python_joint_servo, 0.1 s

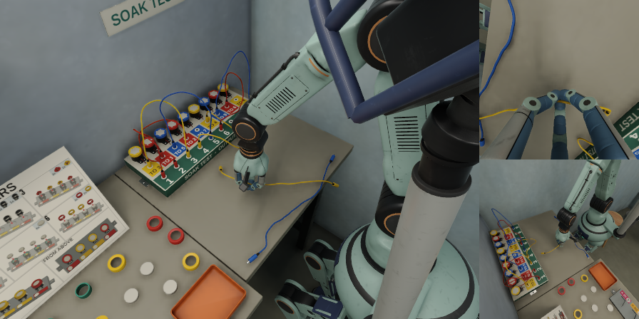R joints -12 6 129 -5 34 19, 326 73 48, 1 0 -100, 100 -6 1, 0, tips 0 -4 149, 5 4 149, -5 5 149. Torso joints 169. Base. Camera -1 489 781, 43 -49 -76, -77 -64 -3
arm.servo_j([-0.213, 0.097, 2.254, -0.081, 0.594, 0.336])
arm.gripper.move(0.000)
arm.move_thumb(0.000, -0.004, 0.149)
arm.move_index(0.005, 0.004, 0.149)
arm.move_middle(-0.005, 0.005, 0.149)
torso.move(0.169)
base.move(0.000, 0.000, 0.000)

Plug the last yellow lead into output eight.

arm.servo_j([-0.238, 0.074, 2.210, -0.082, 0.662, 0.371])
arm.gripper.move(0.017)
arm.move_thumb(0.000, 0.014, 0.138)
arm.move_index(-0.015, -0.008, 0.134)
arm.move_middle(0.016, -0.010, 0.133)
